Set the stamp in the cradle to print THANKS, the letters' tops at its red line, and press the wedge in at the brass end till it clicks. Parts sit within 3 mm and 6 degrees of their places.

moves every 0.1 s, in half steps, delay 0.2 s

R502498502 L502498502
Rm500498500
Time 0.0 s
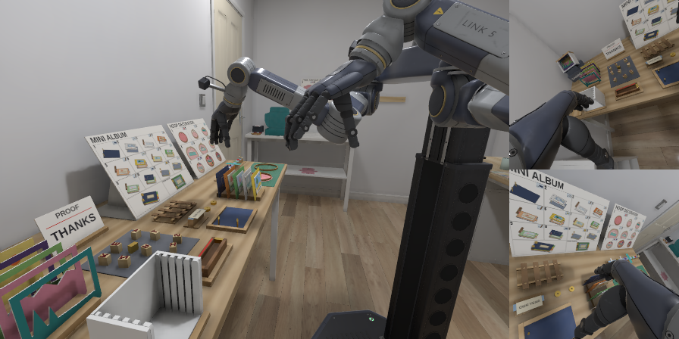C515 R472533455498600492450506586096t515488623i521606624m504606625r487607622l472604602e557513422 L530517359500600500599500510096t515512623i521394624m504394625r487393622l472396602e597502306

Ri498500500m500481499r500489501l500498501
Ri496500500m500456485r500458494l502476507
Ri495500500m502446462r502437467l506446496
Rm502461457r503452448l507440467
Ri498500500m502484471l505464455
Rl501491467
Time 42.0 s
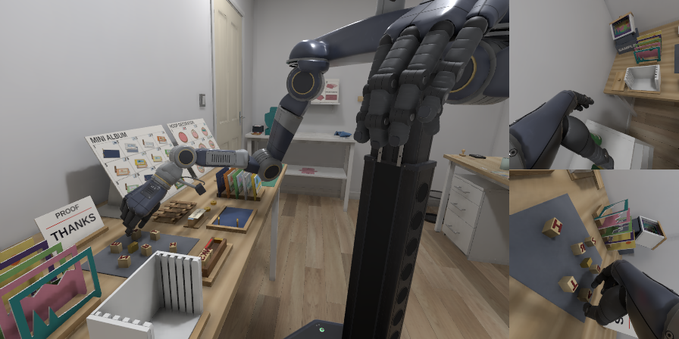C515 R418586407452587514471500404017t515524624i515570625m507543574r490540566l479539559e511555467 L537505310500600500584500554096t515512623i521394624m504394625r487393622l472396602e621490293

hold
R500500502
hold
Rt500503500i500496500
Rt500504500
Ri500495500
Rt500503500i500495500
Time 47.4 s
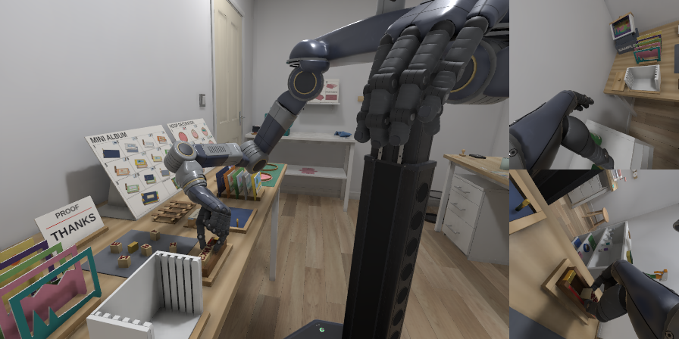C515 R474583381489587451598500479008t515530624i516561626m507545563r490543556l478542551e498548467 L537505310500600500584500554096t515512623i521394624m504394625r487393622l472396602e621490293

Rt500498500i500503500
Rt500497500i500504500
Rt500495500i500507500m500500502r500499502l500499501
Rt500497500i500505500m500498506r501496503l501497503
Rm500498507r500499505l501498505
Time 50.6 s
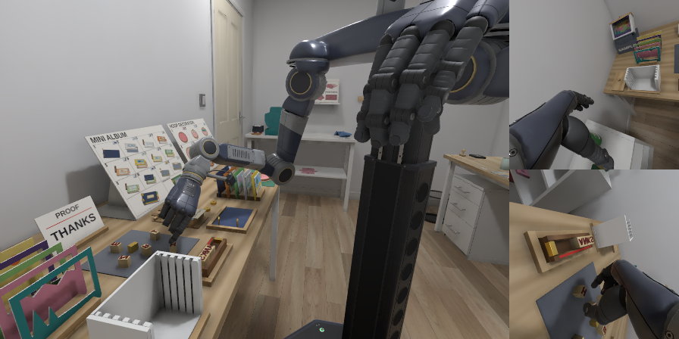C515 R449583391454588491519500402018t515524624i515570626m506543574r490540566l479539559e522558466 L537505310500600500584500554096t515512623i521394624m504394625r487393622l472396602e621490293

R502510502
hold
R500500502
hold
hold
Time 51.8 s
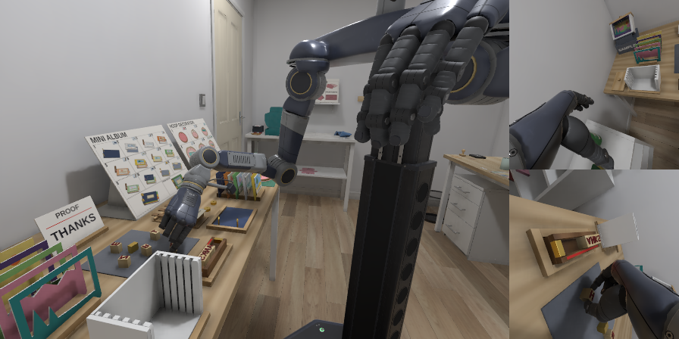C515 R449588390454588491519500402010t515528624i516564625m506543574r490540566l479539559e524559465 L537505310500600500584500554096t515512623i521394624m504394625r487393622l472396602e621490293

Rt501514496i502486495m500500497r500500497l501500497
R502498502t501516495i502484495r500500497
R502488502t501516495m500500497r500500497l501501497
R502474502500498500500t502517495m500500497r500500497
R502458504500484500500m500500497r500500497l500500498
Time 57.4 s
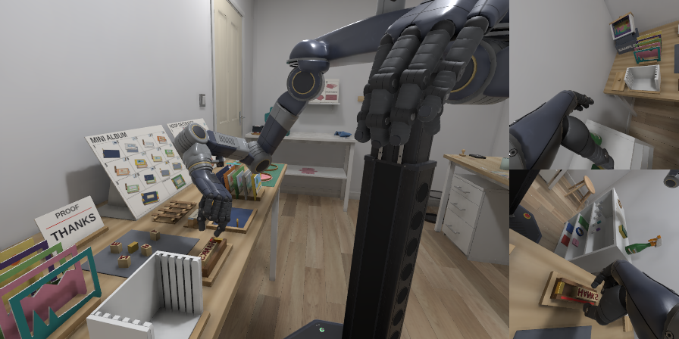C515 R473574385480594471581500441018t515524624i515570625m507544574r490540566l478539560e502549471 L537505310500600500584500554096t515512623i521394624m504394625r487393622l472396602e621490293

R477494512507554488500
R475494512507554486500
R475496512507552486500
R475496512505552486500
R477496513503552486500
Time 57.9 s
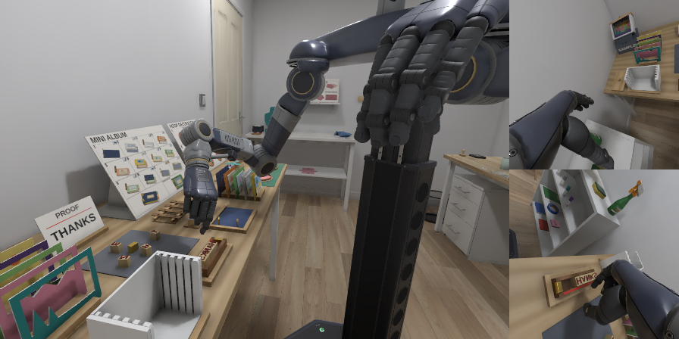C515 R466573389481598491541499409018t515524624i515570625m507544574r490540566l478539560e506552470 L537505310500600500584500554096t515512623i521394624m504394625r487393622l472396602e621490293

R477498513501552486500
R475500514499554486500
R473498514499554486500e506504498
R475500516497552484500e506502500
R473500516495552486500
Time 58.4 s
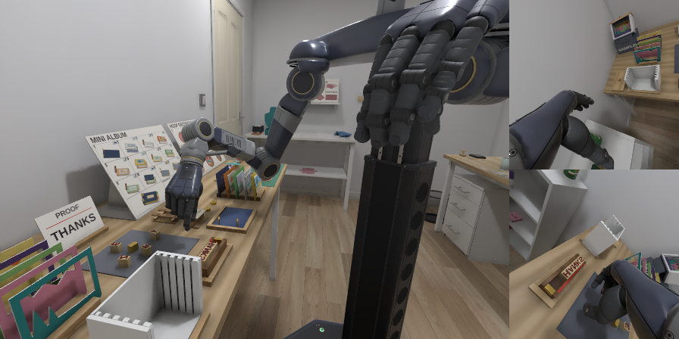C515 R459573392494600500491500400018t515524624i515570625m507544574r490540566l478539560e510554468 L537505310500600500584500554096t515512623i521394624m504394625r487393622l472396602e621490293

R475502516493552486500
R477502515493552486500
R475504518491552489500
R477504517489552491500
R477504517489554491500
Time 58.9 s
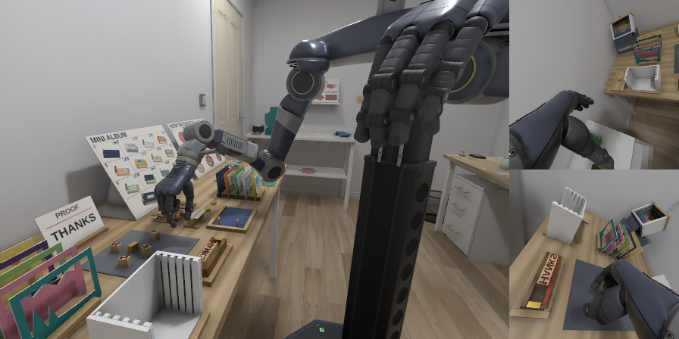C515 R452573396508600495443500418018t515524624i515570625m507544574r490540566l478539560e513556467 L537505310500600500584500554096t515512623i521394624m504394625r487393622l472396602e621490293

R477506517487554491500
R479508517488552493500
R479508517486552495500
R479508517486552495500
R479508519486552497500
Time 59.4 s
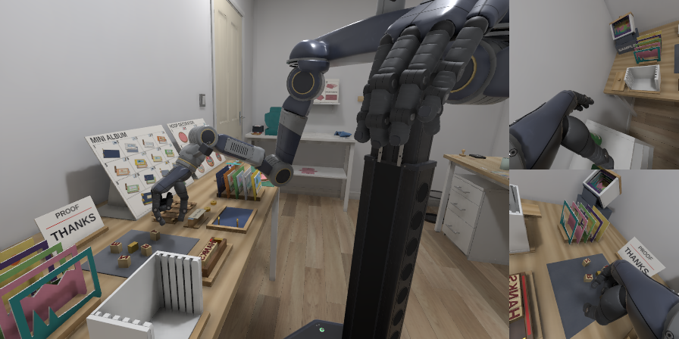C515 R445575399511597479410500456018t515524624i515570625m507544574r490540566l478539560e521559463 L537505310500600500584500554096t515512623i521394624m504394625r487393622l472396602e621490293

R479508519484552499500
R481508517484552501500
R483510515486554503500
R487510513486552503500
R491506511486544503500
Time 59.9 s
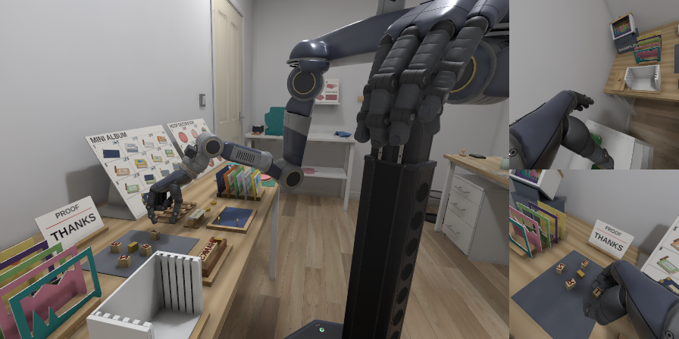C515 R439577403498592461400500505018t515524624i515570625m507544574r490540566l478539560e529561459 L537505310500600500584500554096t515512623i521394624m504394625r487393622l472396602e621490293

R493504508490534505500
R496502506494518502500
hold
hold
hold
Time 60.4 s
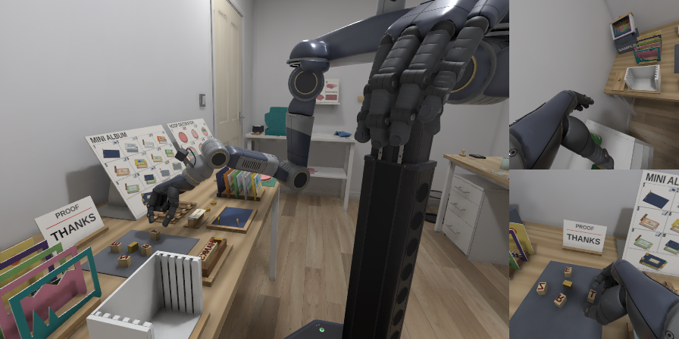C515 R435579405481588456408500540018t515524624i515570625m507544574r490540566l478539560e533561457 L537505310500600500584500554096t515512623i521394624m504394625r487393622l472396602e621490293

R488518507500502500500
R477534513
R483536511500502502500
R494530506
R500520502500500500500
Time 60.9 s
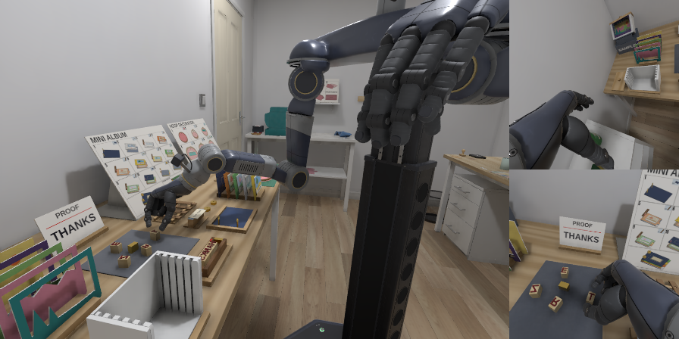C515 R432584407480588456409500541018t515524624i515570625m507544574r490540566l478539560e532561457 L537505310500600500584500554096t515512623i521394624m504394625r487393622l472396602e621490293

R502510502
hold
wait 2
Rt500504500i500496500
hold
Rt500504500i500496500
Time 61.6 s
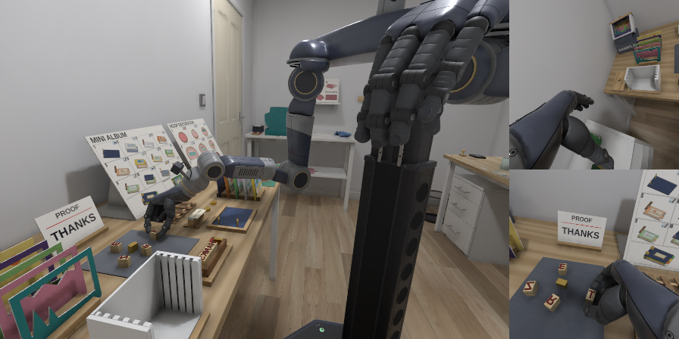C515 R432588407480588456409500541018t515524624i515570625m507544574r490540566l478539560e534561456 L537505310500600500584500554096t515512623i521394624m504394625r487393622l472396602e621490293

Rt500504500i500496500
Ri500496500
Rt500503500i500495500
Ri500497499
Rt500509498i501491497m500500498r500500498l501500498
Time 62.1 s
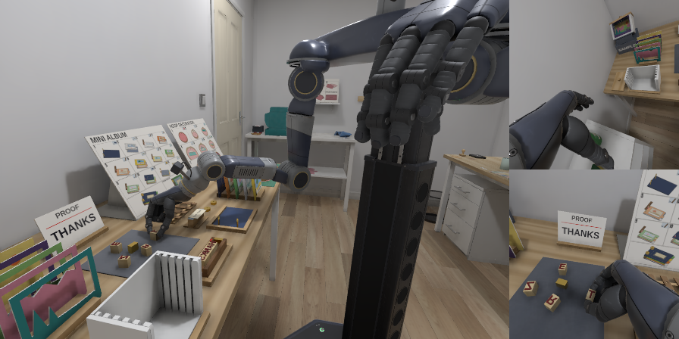C515 R432588407480588456409500541010t515529624i515564626m507544574r490540566l478539560e534561456 L537505310500600500584500554096t515512623i521394624m504394625r487393622l472396602e621490293

Rt501515495i502486495m500500497r500500497
R500500502t501517495i502485495m500500497r500500497l501500497
R500492502t502517495i503484495m500500497r500500497
R500480502m500500497r500500497l501500498
R502466502m500500497r500500497l500500498e485498509
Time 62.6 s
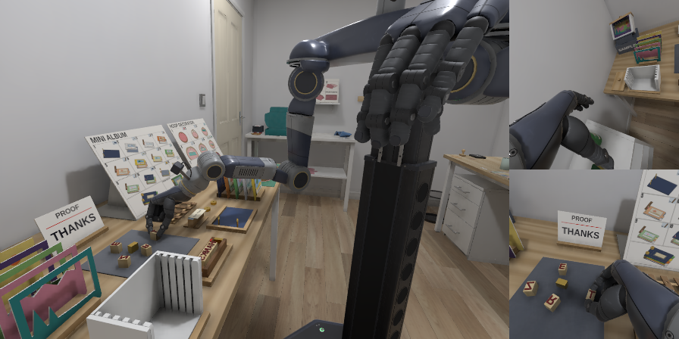C515 R432588407480588456409500541007t515531624i515562625m507544571r490540564l479539557e533561456 L537505310500600500584500554096t515512623i521394624m504394625r487393622l472396602e621490293

R504452500500498500500m500500497r500500497l500500498
R512456497500494500500
R523474490500492500500m500500497r500501497l500501498
R541484485500492500500
R561484478500490500500m500500497l500501498
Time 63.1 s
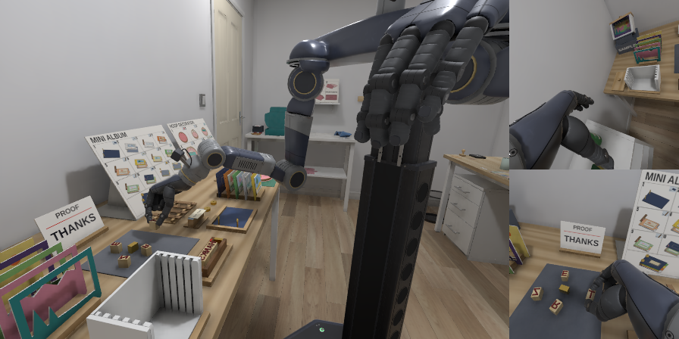C515 R433579406481588456408500540007t515531624i516562625m507544567r490540559l479540554e531561458 L537505310500600500584500554096t515512623i521394624m504394625r487393622l472396602e621490293

R574484473500490500500
R582486469500492500500m500501498r499501499l500501499
R584488469500492500500
R584492469500492500500
R582496469500492498500r500502499
